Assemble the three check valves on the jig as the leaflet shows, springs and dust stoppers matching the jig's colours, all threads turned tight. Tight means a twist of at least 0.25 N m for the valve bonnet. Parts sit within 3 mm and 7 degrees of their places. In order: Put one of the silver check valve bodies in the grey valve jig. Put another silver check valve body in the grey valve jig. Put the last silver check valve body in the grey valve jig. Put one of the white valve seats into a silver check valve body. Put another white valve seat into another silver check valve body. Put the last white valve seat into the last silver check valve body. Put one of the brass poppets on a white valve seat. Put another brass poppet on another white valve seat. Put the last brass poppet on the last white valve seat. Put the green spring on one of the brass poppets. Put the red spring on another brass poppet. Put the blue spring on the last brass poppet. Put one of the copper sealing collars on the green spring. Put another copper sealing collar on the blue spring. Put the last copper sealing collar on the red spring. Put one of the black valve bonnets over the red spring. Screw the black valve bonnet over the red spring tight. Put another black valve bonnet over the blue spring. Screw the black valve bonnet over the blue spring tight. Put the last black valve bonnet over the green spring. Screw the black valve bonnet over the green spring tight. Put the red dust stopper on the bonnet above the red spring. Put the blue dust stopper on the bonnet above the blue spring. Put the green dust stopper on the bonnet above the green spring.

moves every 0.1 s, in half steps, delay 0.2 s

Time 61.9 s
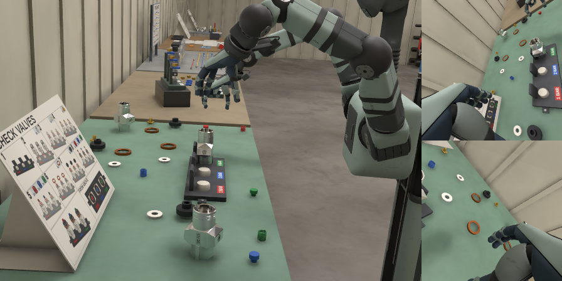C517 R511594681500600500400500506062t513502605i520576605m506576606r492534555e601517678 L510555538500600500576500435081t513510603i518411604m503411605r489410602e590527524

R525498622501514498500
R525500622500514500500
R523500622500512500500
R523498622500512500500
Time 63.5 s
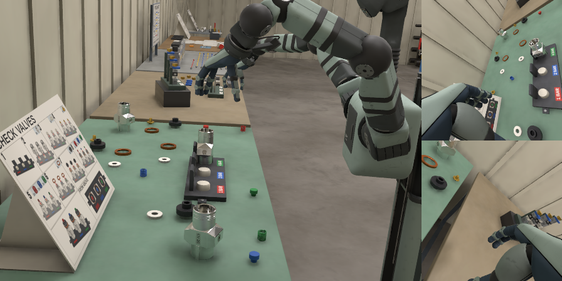C517 R529595779501600499409501542062t513502605i520576605m506576606r492534555e604538719 L510554539500600500576500435081t513510603i518411604m503411605r489410602e590527524

hold
R503498497 B500500501
B503497507
B509492520
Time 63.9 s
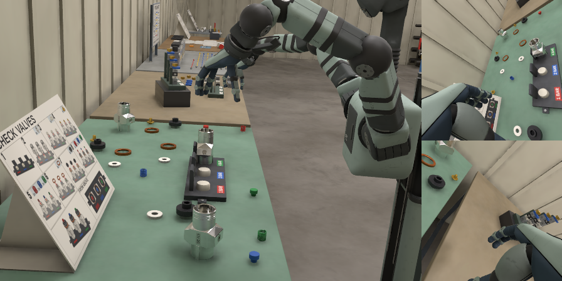C517 R529595779500600500410500543062t513502605i520576605m506576606r492534555e604538719 L510554538500600500576500435081t513510603i518411604m503411605r489410602e590527524

B516487535
L495502502500500500500 B522483547
B526479557
R500500500 B530476565
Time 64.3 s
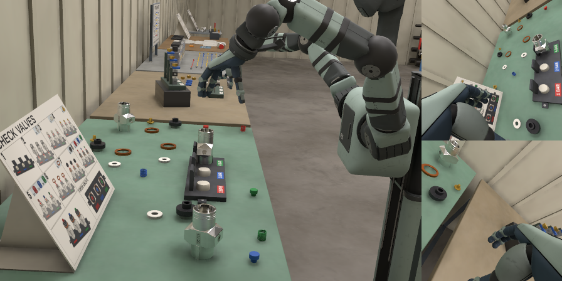C517 R513594774500600500407500535062t513502605i520576605m506576606r492534555e594538720 L512554533500600500581500441081t513510603i518411604m503411605r489410602e592527524

B532475570
B533475572
B533475571
B531476567
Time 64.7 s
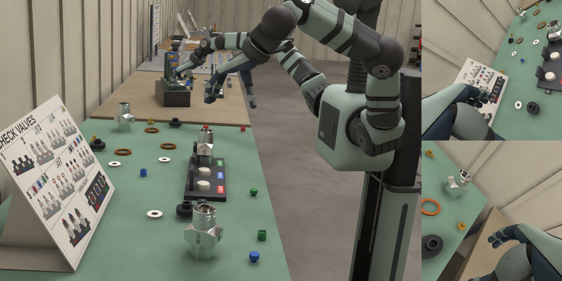C517 R470595756500600500401500516062t513502605i520576605m506576606r492534555e563538719 L517554519500600500591500459081t513510603i518411604m503411605r489410602e598527527

B527479560
B522482550
L509498500 B517486538
B511491525
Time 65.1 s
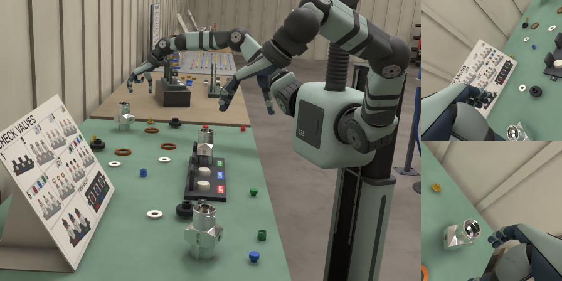C517 R432595730501600500400501496062t513502605i520576605m506576606r492534555e530538712 L525554507500600500597500477081t513510603i518411604m503411605r489410602e604527530

B505496511
hold
hold
hold
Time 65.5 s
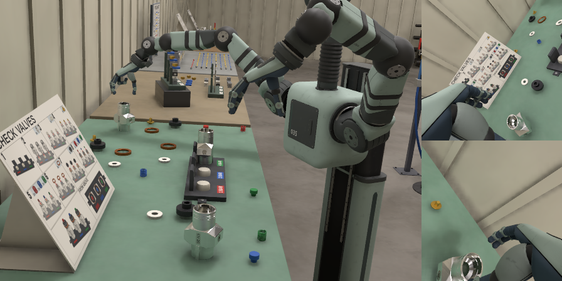C517 R422595720500600500401500490062t513502605i520576605m506576606r492534555e517538707 L529554504500600500599500484081t513510603i518411604m503411605r489410602e606527532

hold
hold
hold
hold
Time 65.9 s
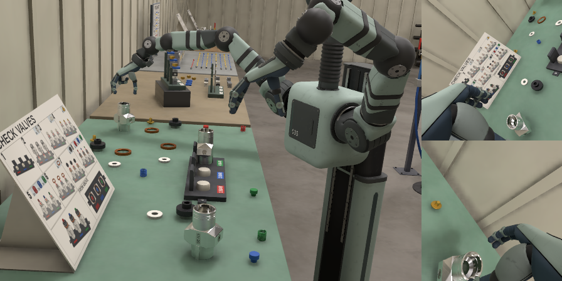C517 R422595720500600500400500490062t513502605i520576605m506576606r492534555e517538707 L529554504500600500599500483081t513510603i518411604m503411605r489410602e606527532

hold
R500508504500506500500
R495522507500514500500
R491534509500522500500
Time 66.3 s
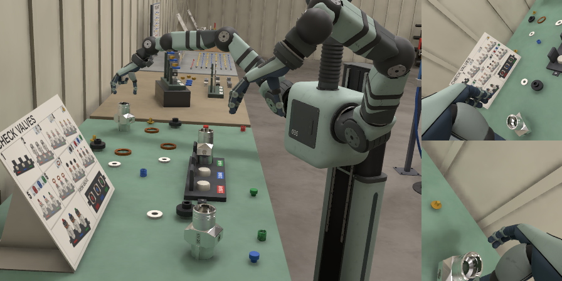C517 R422595720500600500400500491062t513502605i520576605m506576606r492534555e517538707 L529554504500600500599500483081t513510603i518411604m503411605r489410602e606527532

R491542509499524502500
R494546508499520502500
R499546506500512500500
R501538503500506500500
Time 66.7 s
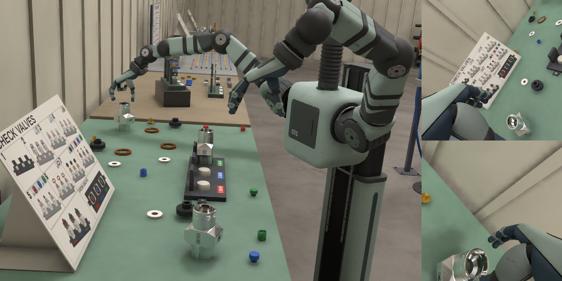C517 R420603722500600500400500506062t513502605i520576605m506576606r492534555e515540706 L529554504500600500599500483081t513510603i518411604m503411605r489410602e606527532

R502526501
R503512499
hold
hold
